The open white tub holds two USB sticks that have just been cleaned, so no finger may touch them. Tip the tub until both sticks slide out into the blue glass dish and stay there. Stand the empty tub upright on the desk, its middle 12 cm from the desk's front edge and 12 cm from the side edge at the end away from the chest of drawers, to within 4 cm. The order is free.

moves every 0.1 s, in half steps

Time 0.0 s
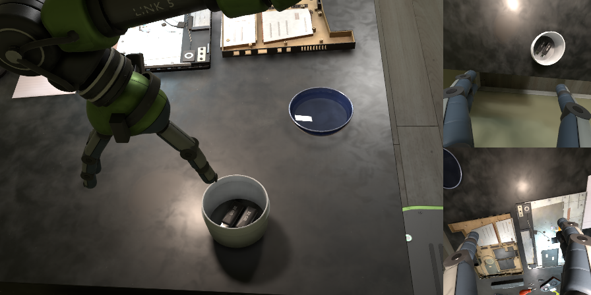C548 R476631469500600500400500510126t500425646i512574647m488574647e540545462 L465631359500600500600500490126t500575645i512426647m488426647e529545353

R504498500 L504498500
L507502500502498501500
L512510500508494503500
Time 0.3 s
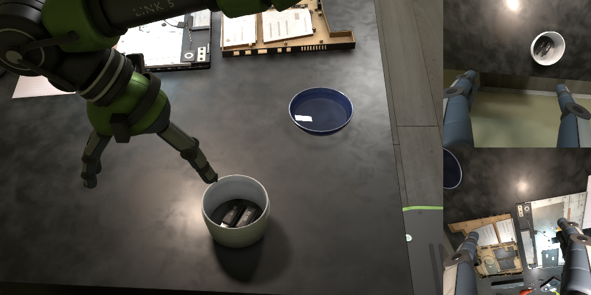C548 R476631469500600500400500510126t500425646i512574647m488574647e540545462 L465632359500600500600500490126t500575645i512426647m488426647e529545353

R503496499 L523524500516488505500
L537542502525478509500
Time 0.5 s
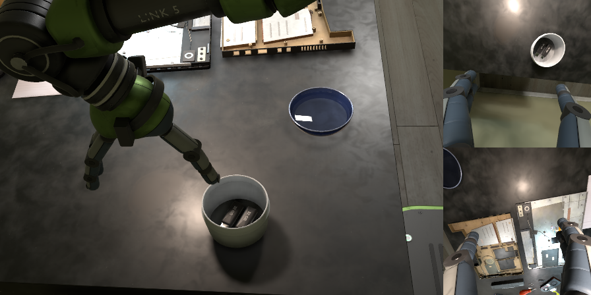C548 R476631469500600500400500510126t500425646i512574647m488574647e540545462 L466633359499600503600501493126t500575645i512426647m488426647e531547352

L550554503535470512500
L559560504544460516500
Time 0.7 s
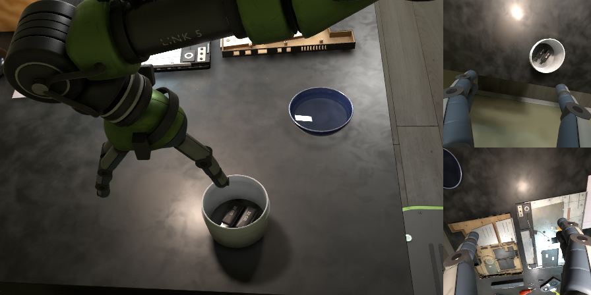C548 R476631469500600500400500510126t500425646i512574647m488574647e540545462 L470637360496599511600504500126t500575645i512426647m488426647e536552349

L565556505549456519500
L569546507551452520500
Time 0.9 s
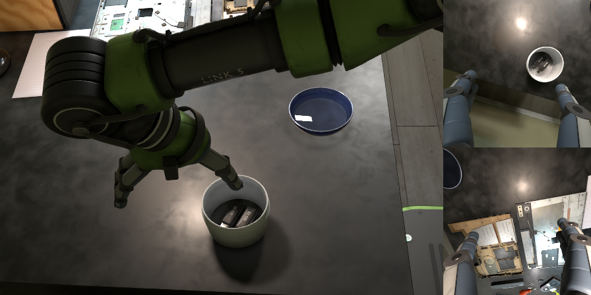C548 R476631469500600500400500510126t500425646i512574647m488574647e540545462 L474642360490597523599508513126t500575645i512426647m488426647e545558346

L567534509548452521500
L566520510548450521500
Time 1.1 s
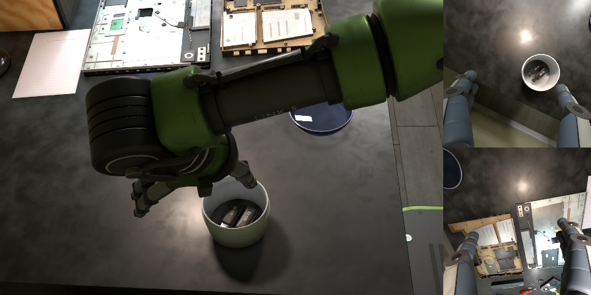C548 R476631469500600500400500510126t500425646i512574647m488574647e540545462 L479645361481592534596510527126t500575645i512426647m488426647e555563343

L564506511547448519500
L562494510546448521500
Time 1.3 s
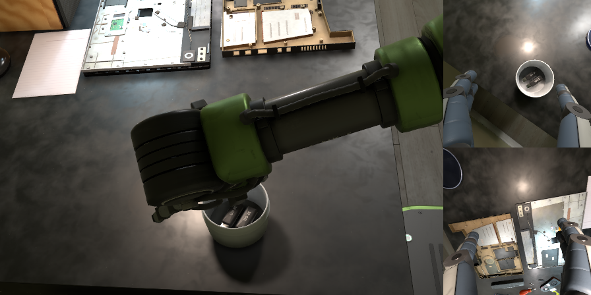C548 R476631469500600500400500510126t500425646i512574647m488574647e540545463 L484646362470586542590511541126t500575645i512426647m488426647e566567342

L561480507546448521500
L561470505546448521500
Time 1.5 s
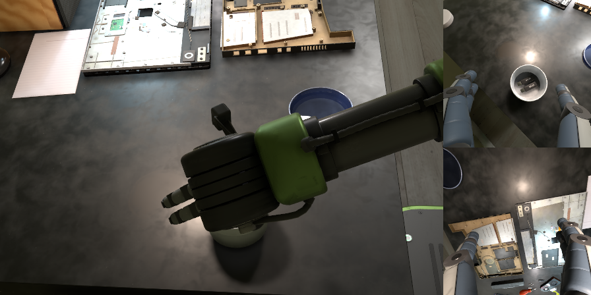C548 R476631469500600500400500510126t500425646i512574647m488574647e540545463 L488645363459578547583510555126t500575645i512426647m488426647e577570342

L557462502544448520500
L553456502540452520500
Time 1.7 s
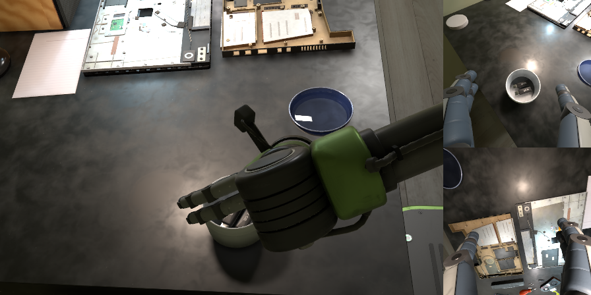C548 R476631469500600500400500510126t500425646i512574647m488574647e540545463 L493642363448570549574507567126t500575645i512426647m488426647e587572344

L542460500530462516500
L532468498523472512500
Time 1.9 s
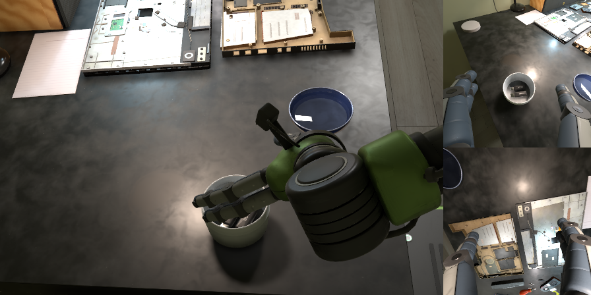C548 R476631469500600500400500510126t500425646i512574647m488574647e539544463 L496639363439562549564503576126t500575645i512426647m488426647e596572346

L520478498515482507500
hold
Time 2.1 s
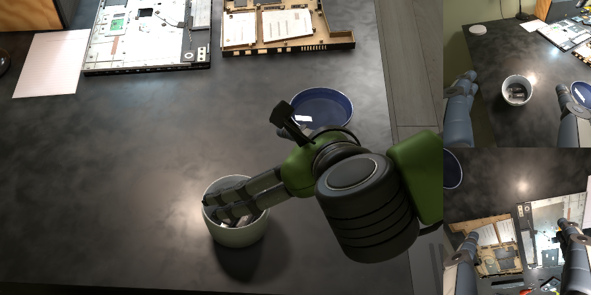C548 R477631469500600500400500510126t500425646i512574647m488574647e539544463 L498637363435558548560501580126t500575645i512426647m488426647e600572348

hold
hold
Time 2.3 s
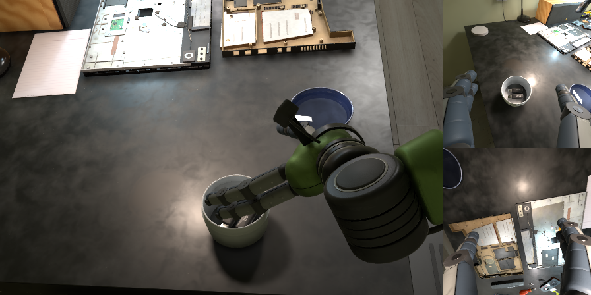C548 R476631469500600500400500510126t500425646i512574647m488574647e539544463 L498636363434558548558500581126t500575645i512426647m488426647e601572348

hold
hold
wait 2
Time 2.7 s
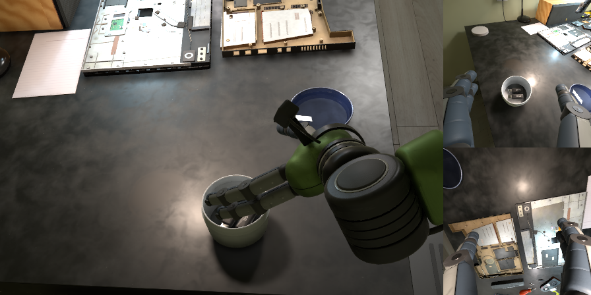C548 R476631469500600500400500510126t500425646i512574647m488574647e539544463 L498636363434557548558500581126t500575645i512426647m488426647e601572348

L504500500
hold
hold
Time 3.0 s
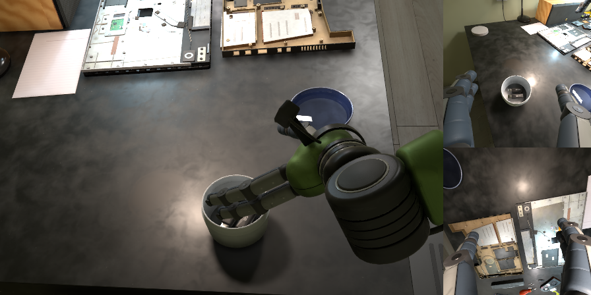C548 R476631469500600500400500510126t500425646i512574647m488574647e539544463 L499636363434558548558500581126t500575645i512426647m488426647e601572348

L502498501
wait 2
R503504499e497502501 L503504499
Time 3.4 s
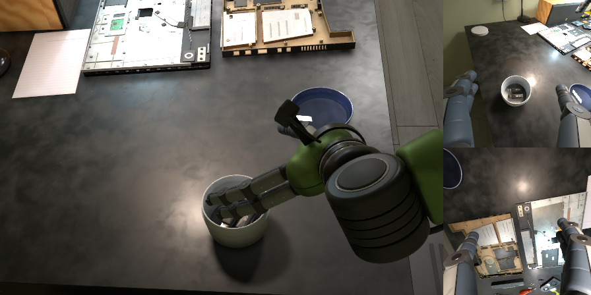C548 R476631469500600500400500510126t500425646i512574647m488574647e539544463 L499636363434558548558500581126t500575645i512426647m488426647e602572348

R503516499e497514501 L503516499e498518499
R503536499e496532500 L503536499e497536498
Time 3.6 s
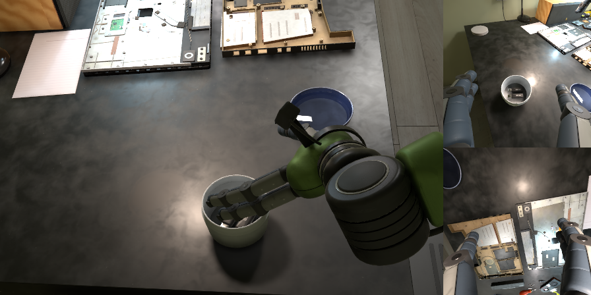C548 R476633469500600500400500510126t500425646i512574647m488574647e539545463 L499637363434557548558500581126t500575645i512426647m488426647e602573348

R503552499e493542500 L502554501e494550499
R503566499e487544502 L500566500e492556497
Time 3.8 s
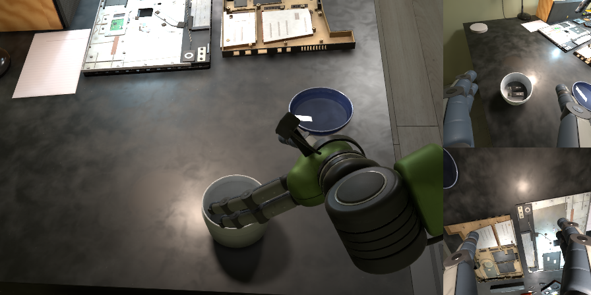C548 R476637469500600500400500510126t500425646i512574647m488574647e539548463 L499642363434558548558500581126t500575645i512426647m488426647e601576348

R503564499e490546501 L500564500e494558499
R503560499e493550500 L501560498e497558498
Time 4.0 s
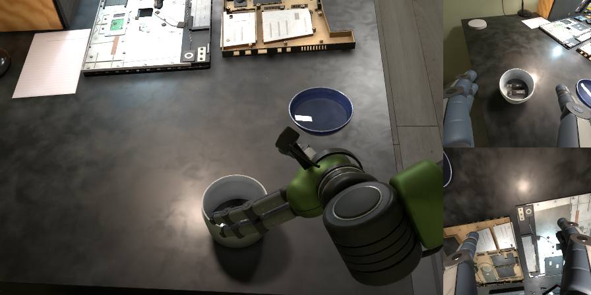C548 R476643469500600500400500510126t500425646i512574647m488574647e538552463 L499648363434557548558500581126t500575645i512426647m488426647e601581348

R502554501e497554501 L503556499e498558499
R502546501e504562500 L503546499e502558501
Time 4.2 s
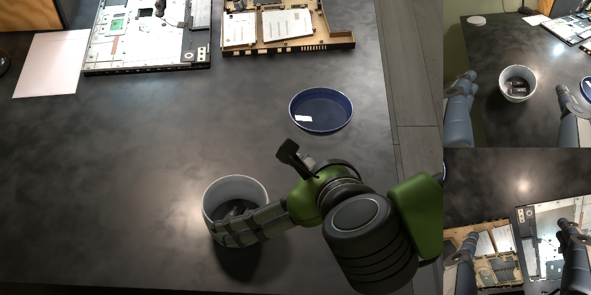C548 R476647469500600500400500510126t500425646i512574647m488574647e538557463 L499652363434557548558500581126t500575645i512426647m488426647e601585348

R504530500e506552499 L503532499e502546501
hold
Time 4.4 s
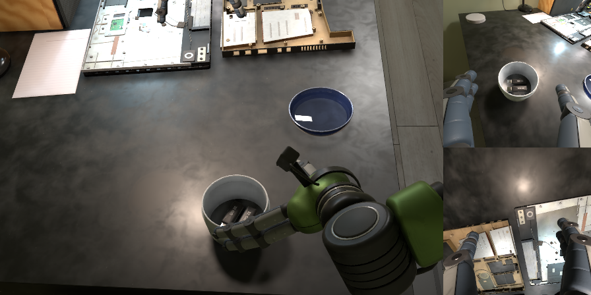C548 R476650469500600500400500510126t500425646i512574647m488574647e539562463 L499655363434558548558500581126t500575645i512426647m488426647e601590348

L502504501
R503500499
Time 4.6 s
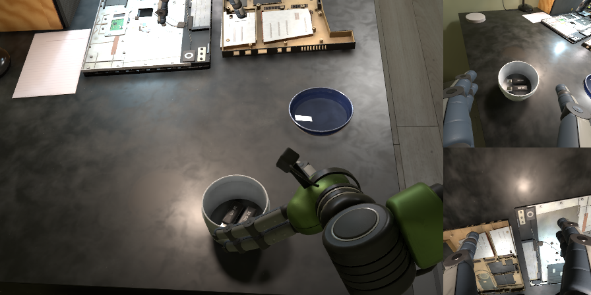C548 R476650469500600500400500510126t500425646i512574647m488574647e540564462 L499655363434558548558500581126t500575645i512426647m488426647e602591348

hold
hold
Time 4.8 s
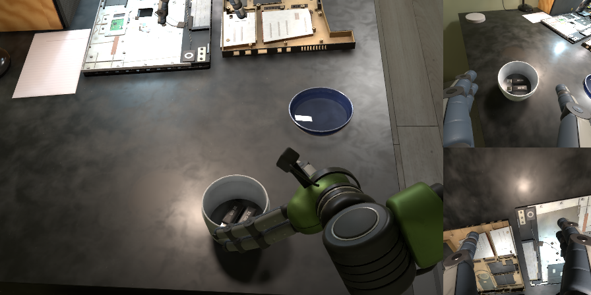C548 R477650469500600500400500510126t500425646i512574647m488574647e540564462 L499655363434558548558500581126t500575645i512426647m488426647e602591348

hold
L496510507t500499500i500501500m500501500
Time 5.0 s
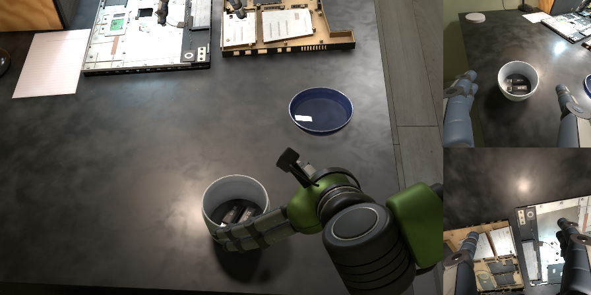C548 R476650469500600500400500510126t500425646i512574647m488574647e539564462 L499655363434558548558500581126t500575645i512426647m488426647e602591348

L487524513t500495502i500504502m500504502
L476544523t500497500i500503500m500503500
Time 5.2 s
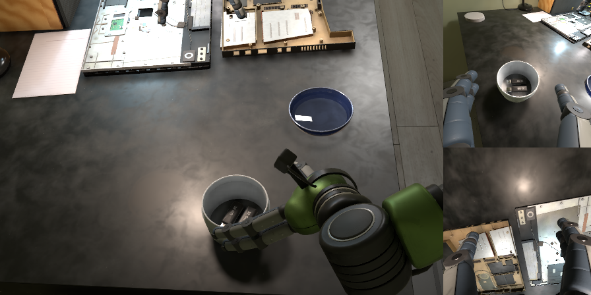C548 R476650469500600500400500510126t500425646i512574647m488574647e539564462 L497657364433557548558500581126t500573646i512428647m488428647e601591348

L469558530499502502500t500498501i500502501m500502501
L467564531t500496501i500503501m500503501
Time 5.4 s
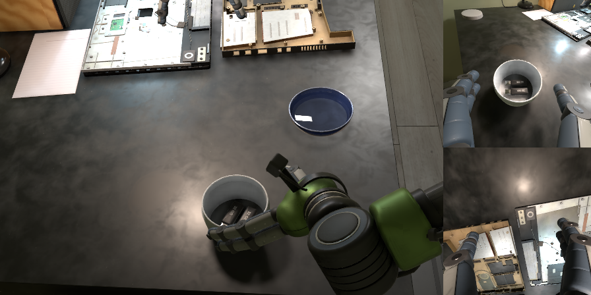C548 R476650469500600500400500510126t500425646i512574647m488574647e539564462 L495662367433557548558500581126t500572646i512429647m488429647e597591347

L468560529t500497499i500503499m500503499
L476548520
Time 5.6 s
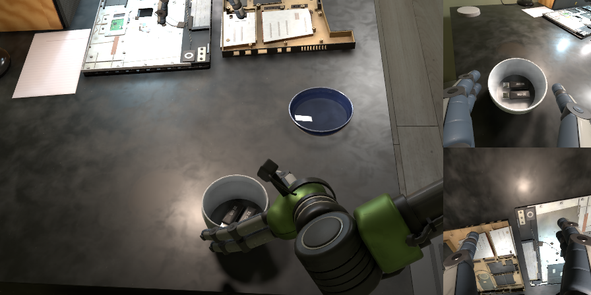C548 R476650469500600500400500510126t500425646i512574647m488574647e539564462 L492667369434557548559500581119t500569647i512432648m488432648e593591345

L484534514t500499499
L493518507t500499500i500500499m500500499
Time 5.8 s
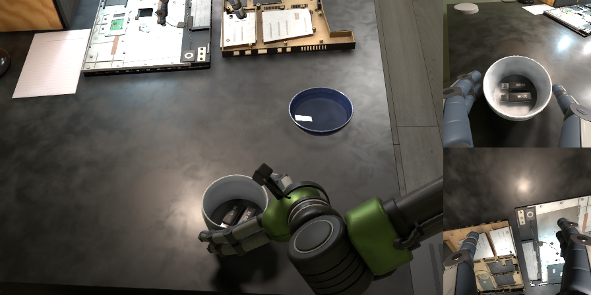C548 R476650469500600500400500510126t500425646i512574647m488574647e540564462 L491670370433557548559500581119t500568646i512433647m488433647e589591345

Lt500494501i500504501m500504501
Lt500498501i500502501m500502501
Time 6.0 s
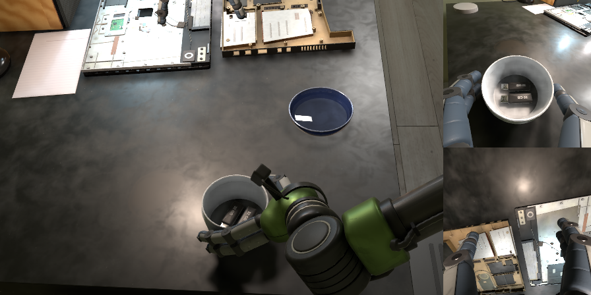C548 R476650469500600500400500510126t500425646i512574647m488574647e540564462 L490670370434557548559500581114t500565646i512434647m488434647e588591345

Lt500495501i500505501m500505501
Lt500496499i500506499m500506499
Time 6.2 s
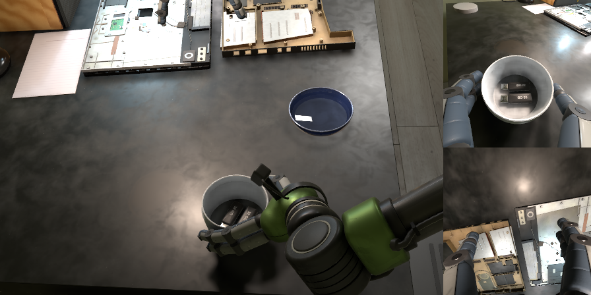C548 R476650469500600500400500510126t500425646i512574647m488574647e540564462 L490670370434557548559500581111t500564647i512436648m488436648e588591345

Lt500491499i500510499m500510499
Lt500492499i500510499m500510499
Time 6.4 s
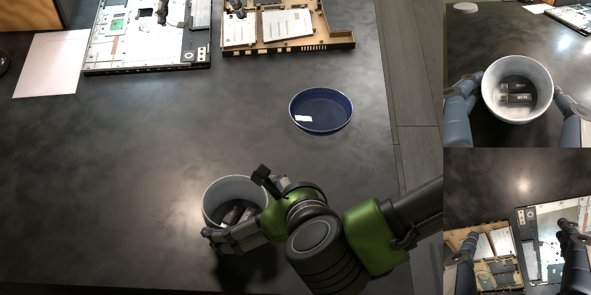C548 R476650469500600500400500510126t500425646i512574647m488574647e540564462 L490670370434557548559500581099t500558646i512443647m488443647e588591345

Lt500493500i500499500m500499500
Lt500498500i500502500m500502500
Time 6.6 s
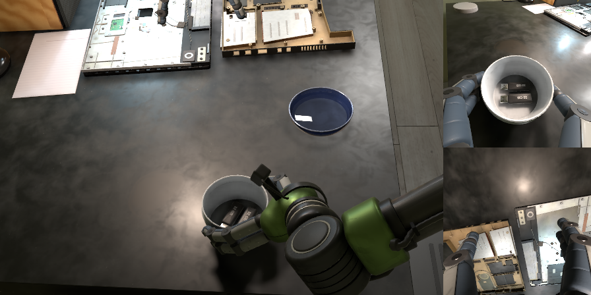C548 R476650469500600500400500510126t500425646i512574647m488574647e540564462 L490670370434557548559500581096t500556646i512443647m488443647e588591345

Lt500494501i500506501m500505501
Lt500493501i500511501m500509501
Lt500492501
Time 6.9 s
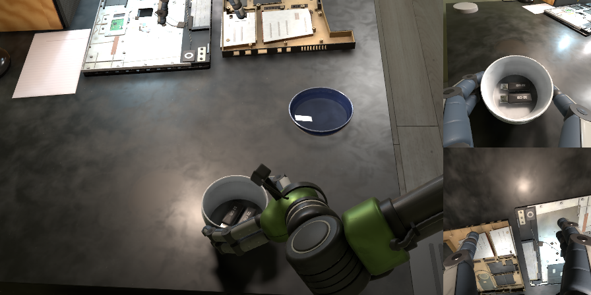C548 R476650469500600500400500510126t500425646i512574647m488574647e540564462 L490670370434557548559500581094t500556646i512445647m488445647e588591345

Lt500490500i500510500m500508500
hold
hold
Lt500490501i500509501
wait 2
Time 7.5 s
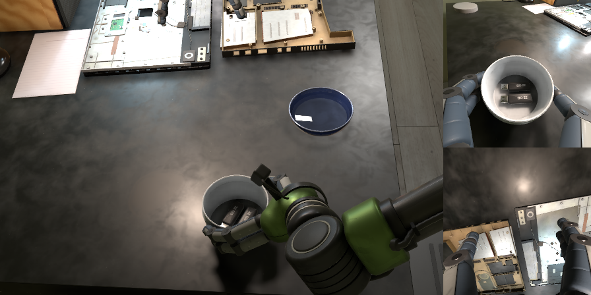C548 R476650469500600500400500510126t500425646i512574647m488574647e540564462 L490670370434557548559500581093t500556645i512445647m488446647e588591345

L503486502
L505474508
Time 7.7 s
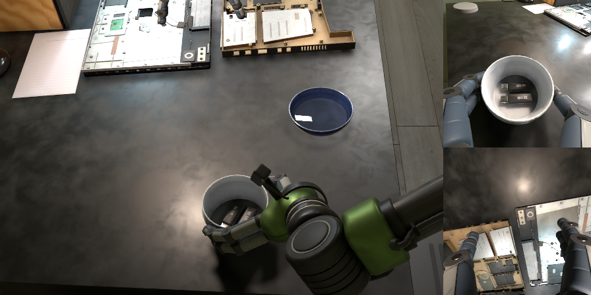C548 R476650469500600500400500510126t500425646i512574647m488574647e540564462 L490670370434557548559500581093t500556646i512445647m488446647e588591345

L511458521493510503500
L514448534484522507500
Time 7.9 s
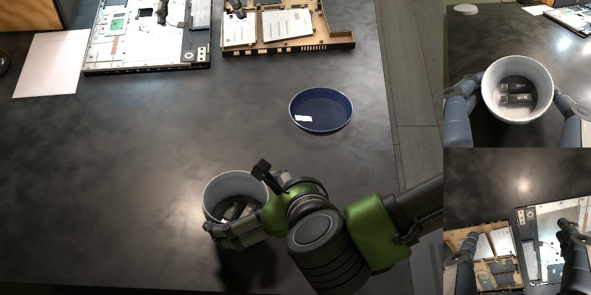C548 R476650469500600500400500510126t500425646i512574647m488574647e540564462 L491667371434558548559501580093t500556646i512445647m488446647e590591345

L517448545475536510500
L518456551469546512500
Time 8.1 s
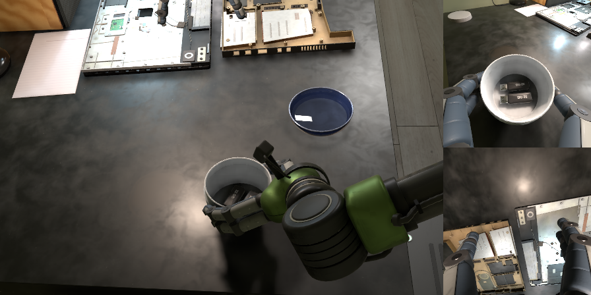C548 R476650469500600500400500510126t500425646i512574647m488574647e540564462 L492663375437559550566507575093t500555646i512445647m488446647e593591346

L520466552466552514500
L521472553464554513500
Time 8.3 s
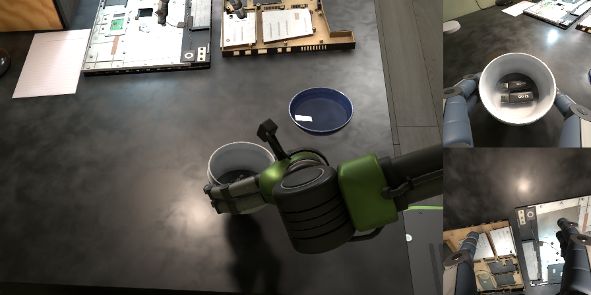C548 R476650469500600500400500510126t500425646i512574647m488574647e539564462 L494660379442562553575516564092t500555646i512445647m488447647e593591346

L522478556463554515500
L521480558463554515500
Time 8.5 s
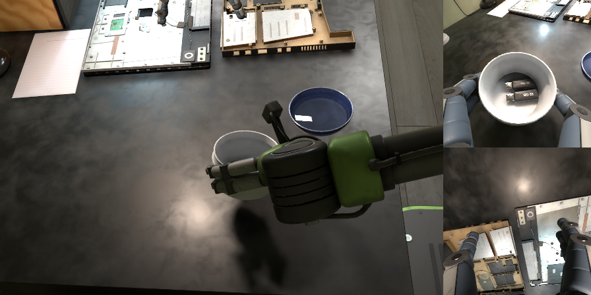C548 R476650469500600500400500510126t500425646i512574647m488574647e539564462 L495659383447565555583525550092t500555646i512445647m488447646e593591346

L522482560463554515500
L523484561463554515500
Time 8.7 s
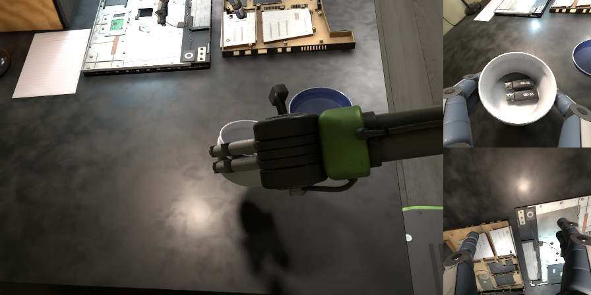C548 R476650469500600500400500510126t500425646i512574647m488574647e540564462 L497657388452569555588533535092t500555646i512445647m488447647e592591346

L524486564464554513500
L526490565464554513500
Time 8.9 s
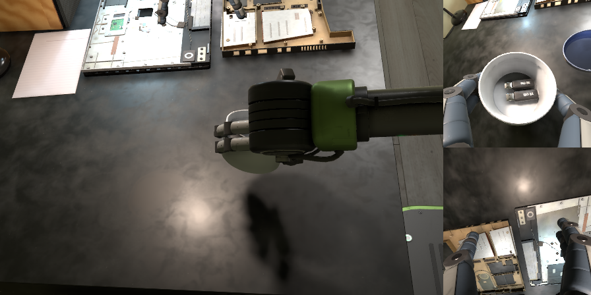C548 R476650469500600500400500510126t500425646i512574647m488574647e540564462 L499657393458573554590539518092t500555646i512445647m488447647e590591347

L526490565464554513500
L526492565463554515500
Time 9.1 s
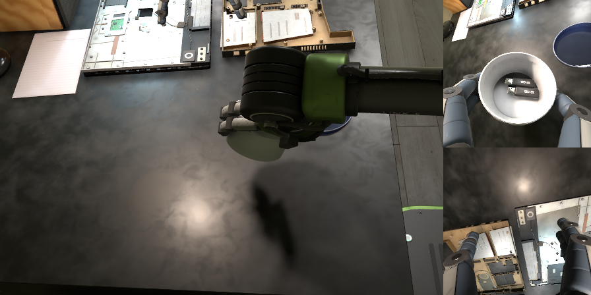C548 R476650469500600500400500510126t500425646i512574647m488574647e540564462 L501656398463577553590543500092t500555646i512445647m488447647e588591348

L527494563463554515500
L525496562463554515500
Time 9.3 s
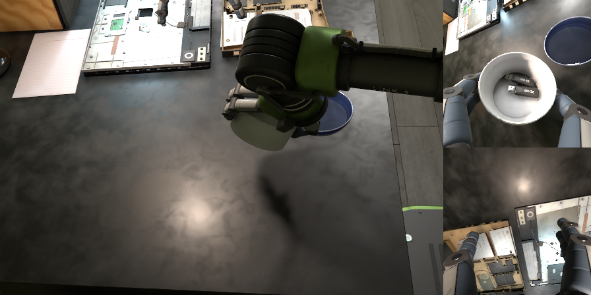C548 R476650469500600500400500510126t500425646i512574647m488574647e540564462 L503656403468581550587546482092t500555646i512445647m488447647e586591349

L526498561464554513500
L524500557464554513500
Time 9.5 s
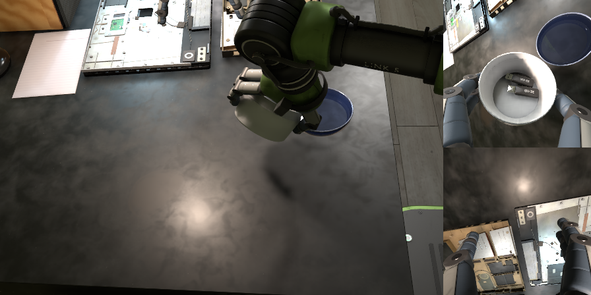C548 R476650469500600500400500510126t500425646i512574647m488574647e540564462 L505656408472584546581546465092t500555646i512445647m488447647e584590351

L522500551467550512500
L518502544469544512500
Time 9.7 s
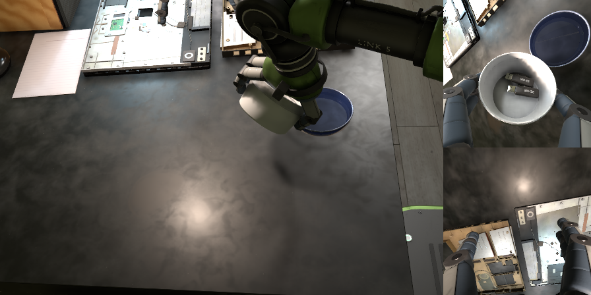C548 R476650469500600500400500510126t500425646i512574647m488574647e540564462 L507656412475588541573545449092t500555646i512445647m488447647e581590354

L515500533478534510500
L510502522484524507500
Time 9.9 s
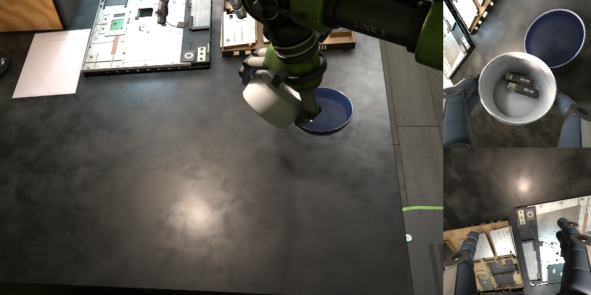C548 R476650469500600500400500510126t500425646i512574647m488574647e540564462 L508656416477590537566543438092t500555646i512445647m488447647e580589356

L507500511491514504500
hold
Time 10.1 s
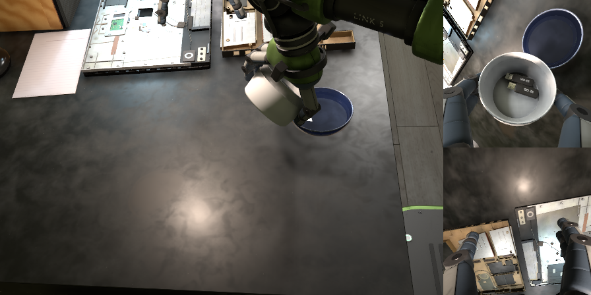C548 R476650469500600500400500510126t500425646i512574647m488574647e540564462 L508657417477591535562541433092t500555646i512445647m488447647e579589358

hold
R503498499 L501498498
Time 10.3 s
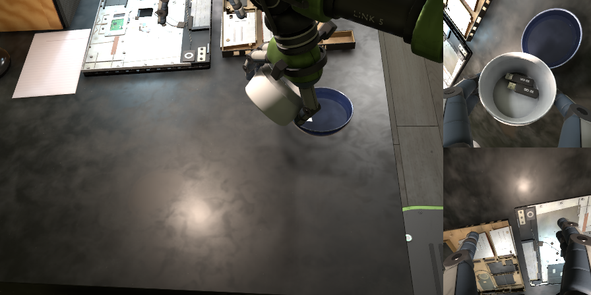C548 R476650469500600500400500510126t500425646i512574647m488574647e540564462 L508657417478591535561541432092t500555646i512445647m488447647e579589358

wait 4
L501498498
hold
hold
L503498499498500503500
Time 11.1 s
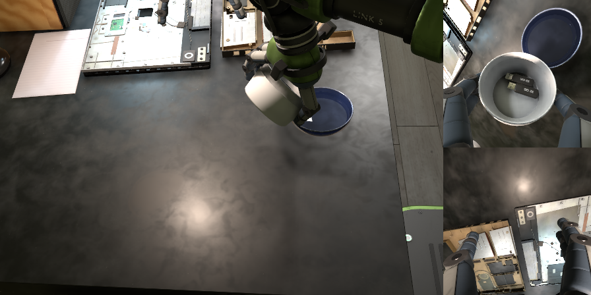C548 R476650469500600500400500510126t500425646i512574647m488574647e540564463 L508657417478591535561541432092t500555646i512445647m488447647e579589358

L504498500495500511500
L507500500490500520500
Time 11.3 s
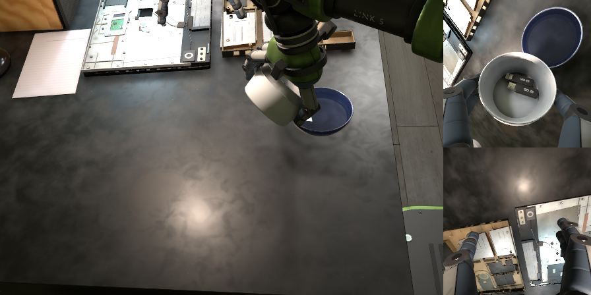C548 R476650469500600500400500510126t500425646i512574647m488574647e540564462 L508656417476591534561541432092t500555646i512445647m488447647e580589358

L511504502486500531500
L513506501481500538500
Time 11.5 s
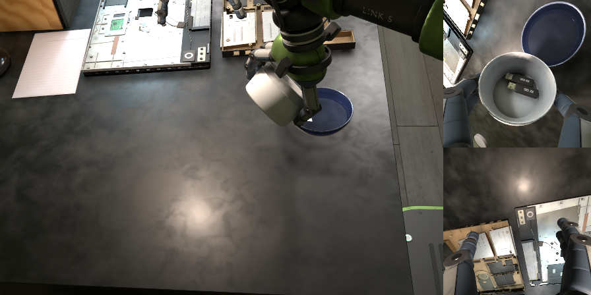C548 R476650469500600500400500510126t500425646i512574647m488574647e540564462 L509657417470590531558543431092t500555646i512445647m488447647e582590357

L514508504481500542500
L514508504480500544500
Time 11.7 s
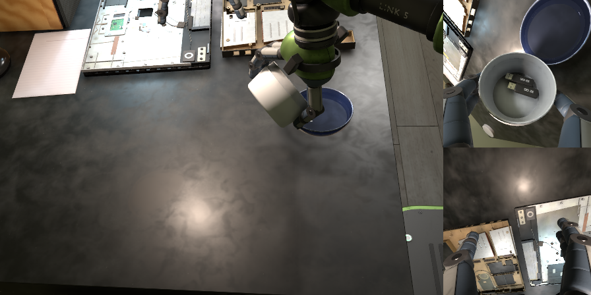C548 R476650469500600500400500510126t500425646i512574647m488574647e540564462 L509657417460588526553545428092t500555646i512445647m488447647e585590356

L516510505482500545500
L517508506483500543500
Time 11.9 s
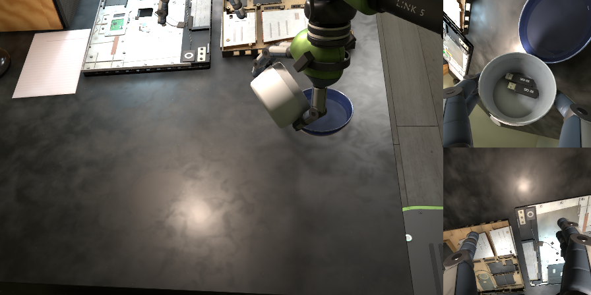C548 R476650469500600500400500510126t500425646i512574647m488574647e539564462 L510658418449584521547547426092t500555646i512445647m488447647e587590355

L520508505484500542500
L521504508483500539500
